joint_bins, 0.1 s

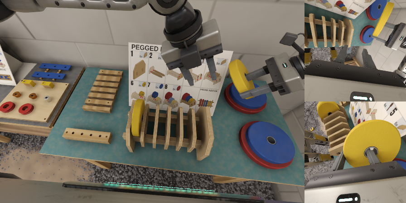R joints 53 77 -60 104 117 -67 -60, 411 -272 255, 9 63 -77, 97 -22 -7, 59. L joints 99 16 -92 105 101 -59 85, 362 -104 339, -2 -50 -87, -4 -86 50, 44. Torso joints 468. Base. Head 4 56. Camera 111 4 589, 56 4 -83, 7 -100 0

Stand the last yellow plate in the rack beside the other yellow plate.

119 132 128 140 137 142 118 112 128 128 128 128 128 128 128 103 128 128 128 128 128 128
